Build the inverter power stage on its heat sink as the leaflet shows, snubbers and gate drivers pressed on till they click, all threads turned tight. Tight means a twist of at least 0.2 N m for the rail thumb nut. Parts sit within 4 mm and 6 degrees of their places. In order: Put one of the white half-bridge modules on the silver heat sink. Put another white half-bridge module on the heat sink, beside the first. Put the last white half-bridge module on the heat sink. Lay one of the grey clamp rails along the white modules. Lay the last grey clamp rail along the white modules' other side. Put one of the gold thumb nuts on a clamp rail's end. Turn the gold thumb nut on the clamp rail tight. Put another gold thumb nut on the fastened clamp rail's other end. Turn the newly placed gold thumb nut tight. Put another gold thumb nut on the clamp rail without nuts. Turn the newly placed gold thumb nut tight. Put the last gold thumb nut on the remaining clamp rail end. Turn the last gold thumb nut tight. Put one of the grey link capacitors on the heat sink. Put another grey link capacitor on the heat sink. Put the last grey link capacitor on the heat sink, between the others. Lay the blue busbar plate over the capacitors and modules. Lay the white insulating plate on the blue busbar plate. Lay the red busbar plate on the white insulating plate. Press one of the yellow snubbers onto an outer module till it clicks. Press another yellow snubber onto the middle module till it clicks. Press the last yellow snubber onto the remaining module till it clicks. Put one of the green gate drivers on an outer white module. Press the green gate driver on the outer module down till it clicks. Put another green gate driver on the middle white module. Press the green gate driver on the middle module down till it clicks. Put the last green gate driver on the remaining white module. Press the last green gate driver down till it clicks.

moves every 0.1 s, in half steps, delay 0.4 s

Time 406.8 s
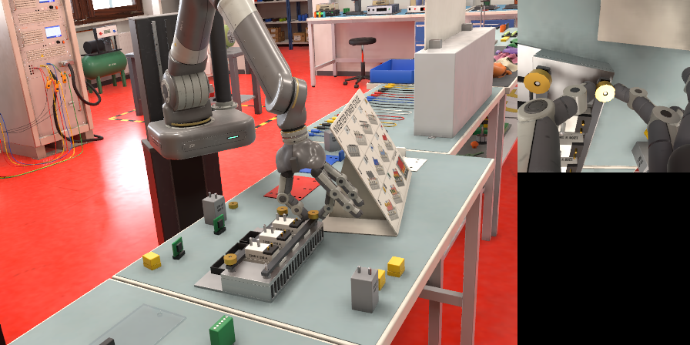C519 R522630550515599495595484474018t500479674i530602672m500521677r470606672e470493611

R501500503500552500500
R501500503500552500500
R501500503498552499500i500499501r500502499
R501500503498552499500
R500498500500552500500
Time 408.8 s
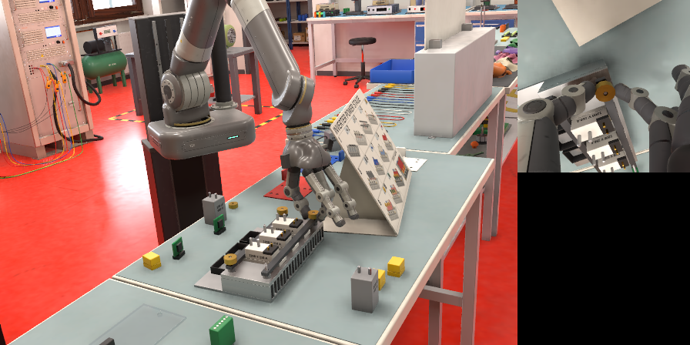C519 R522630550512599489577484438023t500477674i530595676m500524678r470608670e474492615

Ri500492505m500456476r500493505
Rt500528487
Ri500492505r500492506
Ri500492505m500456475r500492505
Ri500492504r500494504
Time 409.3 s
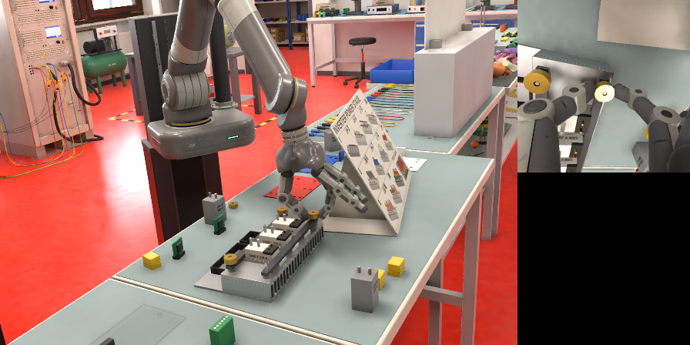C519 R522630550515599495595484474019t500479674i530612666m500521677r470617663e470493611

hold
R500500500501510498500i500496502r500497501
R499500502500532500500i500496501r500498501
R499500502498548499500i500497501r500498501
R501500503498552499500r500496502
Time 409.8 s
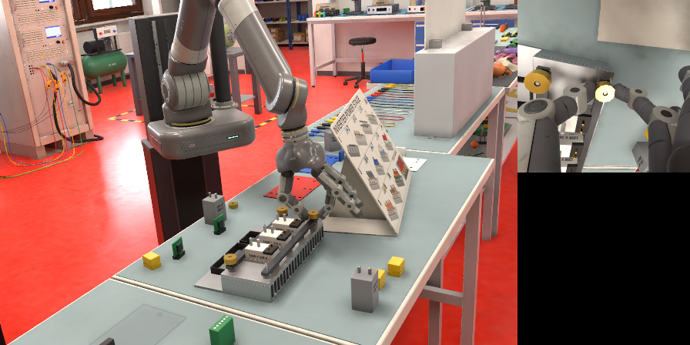C519 R522630550515599495595484474018t500479674i530599674m500521677r470606672e470493611

R502500501500552500500
R502500501500552500500
R500500500500550500500r500497501
R500500500498550499500
R500500500497542501500r500497501
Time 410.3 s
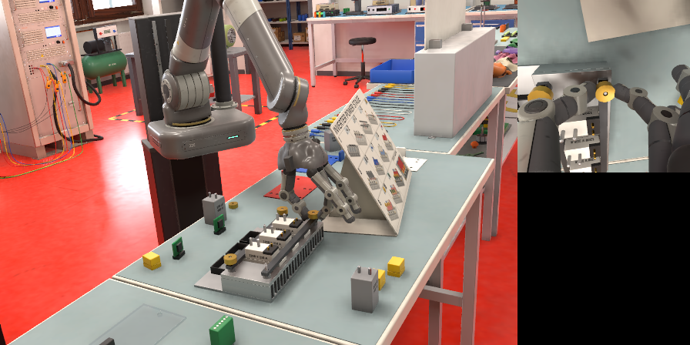C519 R522630550513599490579484441018t500479674i530595676m500521677r470601674e476492616

R500498500499520502500r500497501
R498500499500504500500
R498500499
hold
Rt500516494m500474489
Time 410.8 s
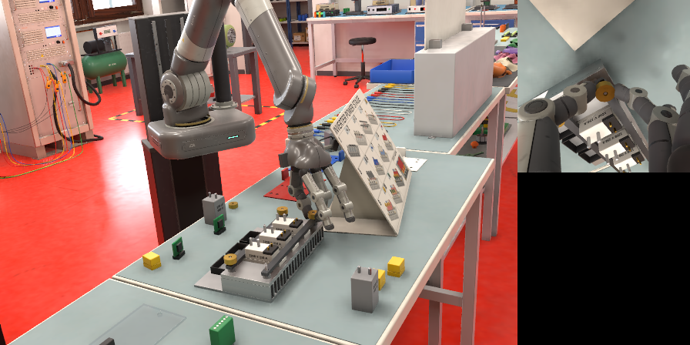C519 R522630550507599485547484413018t500479674i530595676m500521677r470596676e482492621

R498500499500496500500t500502500m500497500
R498500499500478500500t500499500m500501500
R498500499500444500500t500498500m500502500
R497502498500420500500t500501499m500498499
R497500498501412498500t500500499m500498499
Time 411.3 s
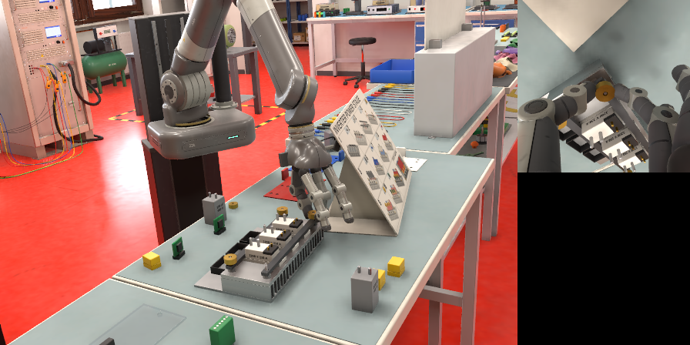C519 R522630550507599486548484414020t500479674i530595676m500522677r470595676e482492621

R499500497501414498500t500499500i500524486m500497499r500524486
R501500498501442498500t500511497i500525485m500478492r500525485
Rt500523491i500513492m500462482r500513492
R499500502t500528487i500494504m500456475r500495503
R499498502500500500500i500492505m500458476
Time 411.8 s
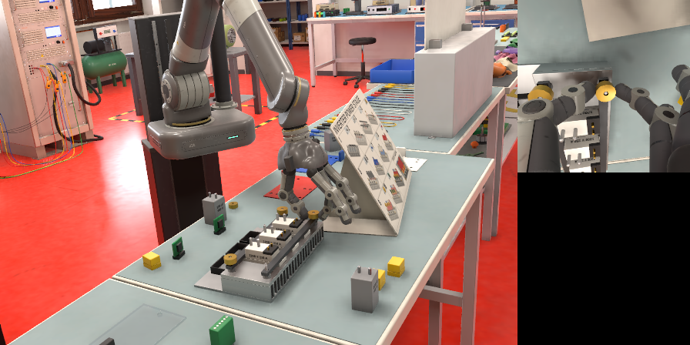C519 R522630550515599494592484465024t500477674i530601673m500524677r470601674e471493612

Rt500528486i500492505m500456475r500492505
Rt500528487i500492505r500492505
Ri500492505r500492505
Ri500492504r500492504
R501498503500502500500i500493503r500493503
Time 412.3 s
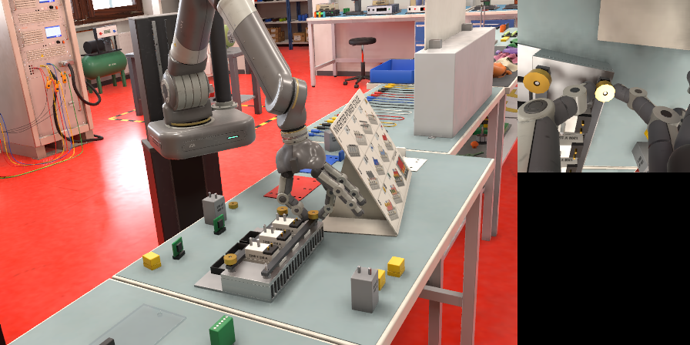C519 R522630549515599496595484474018t500479674i530608669m500520677r470608669e469493610

R501498503500518500500
R501498503500540500500i500497502r500497502
R501498503498550499500
R501498503498552499500
R501498503500552500500
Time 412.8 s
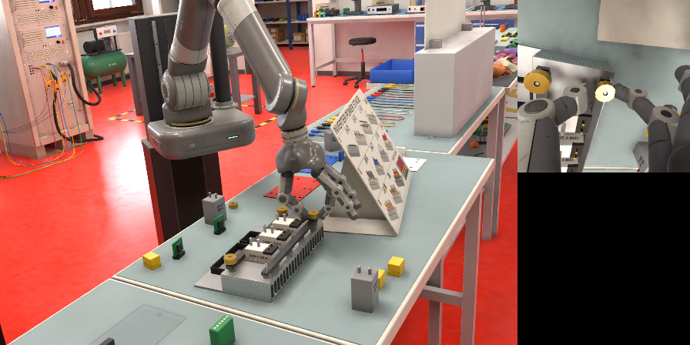C519 R522630550515599495593484468018t500479674i530597675m500521677r470597675e470493611

R501498503500554500500
R501498503498554499500
R502498501497552501500
R502498501499534502500e529502522
hold
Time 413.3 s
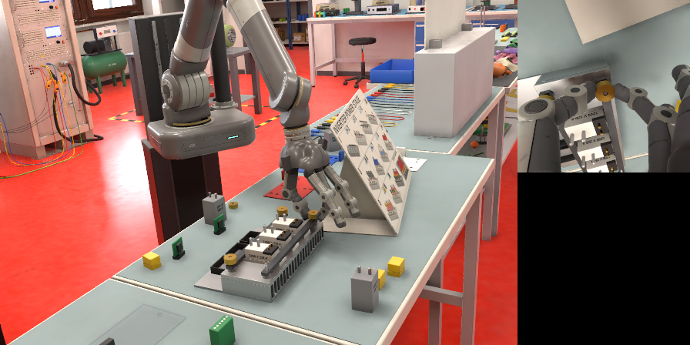C519 R522630550511599488567484428018t500480674i530595676m500521677r470595677e477492617

hold
R500498500498498499500t500523490m500461480
R500498500500490500500t500510497m500482494
R498498499501458498500t500499500m500500501
R498500499501428498500t500501500m500499500
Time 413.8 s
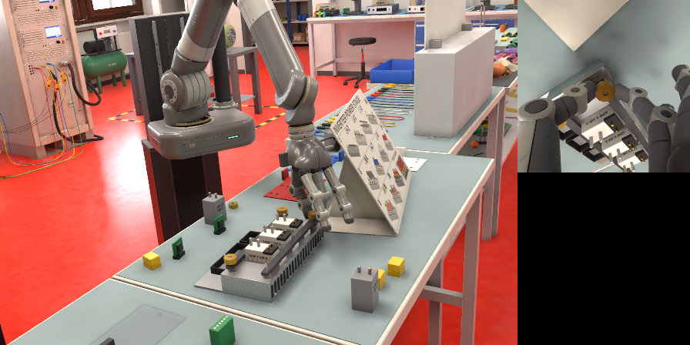C519 R522630550507599485547484413018t500480674i530595676m500521677r470595677e482492621

R498500499500416500500t500500499m500500499
R498500499500412500500t500500499m500500499
R498500499501430498500t500507498i500527483m500484495r500527483
R498500496501466498500t500519493i500521487m500466485r500521487
Rt500529486i500507495m500452473r500507495
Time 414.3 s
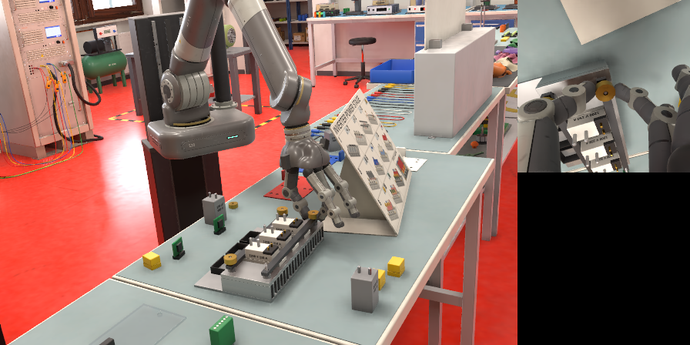C519 R522630550513599490582484445022t500478674i530595676m500523678r470595677e474492615

R498500499500500500500i500494504m500454474r500495503
Ri500492505r500492505
Rt500528487i500492505r500492505
Ri500492505r500492505
Ri500492504r500492505
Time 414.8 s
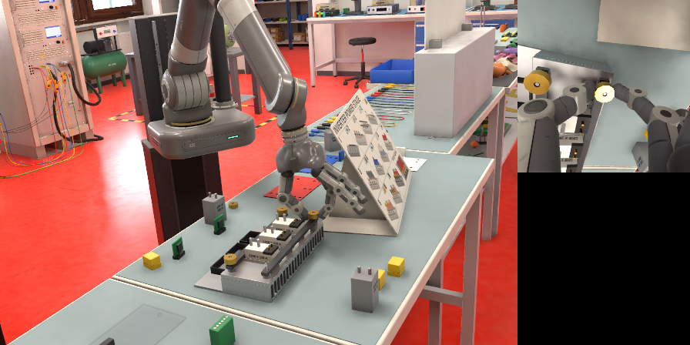C519 R522630550516599496595484474018t500479674i530611668m500521677r470611667e469493611

Ri500493503r500493504
R500498500500510500500
R500498500500532500500i500497502r500498501
R500500500500548500500
R500498500500552500500
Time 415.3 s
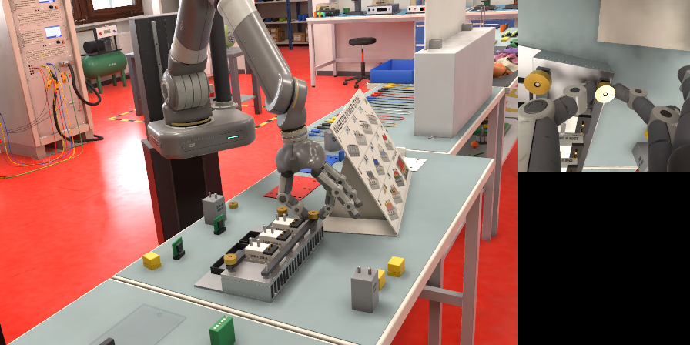C519 R522630550516599496595484474018t500479674i530598675m500521677r470599675e470493611

R500498500498552499500
R500500500497552501500
R500498500499552502500
R500498500500552500500
R500498500498542499500
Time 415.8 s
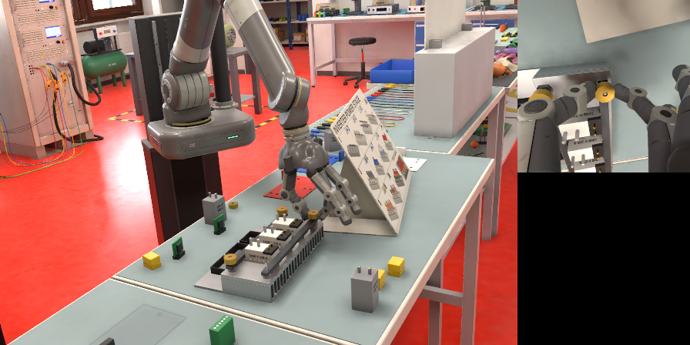C519 R522630550513599490576484437018t500479674i530595676m500521677r470597676e475492616

R497498501498520499500
hold
R498498499500500500500
hold
hold
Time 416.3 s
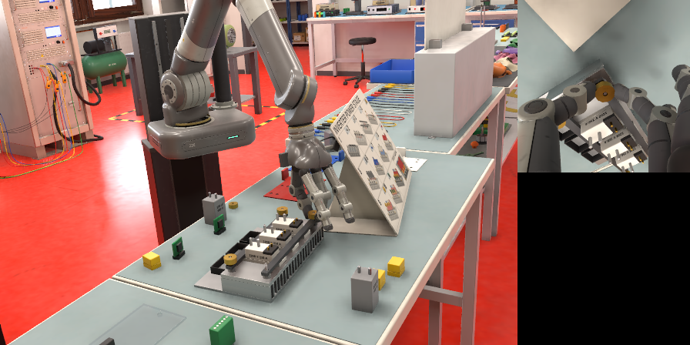C519 R522630550508599485547483413018t500479674i530595677m500521677r470597676e481492621

R497498501500498500500t500516494m500473489
R497498501500490500500t500501499m500497499
R498500499500458500500t500499500m500501500
R497500498500426500500t500501500m500499500
R497500498500412500500t500499500m500499500
R498500499501410498500m500499499e458506462
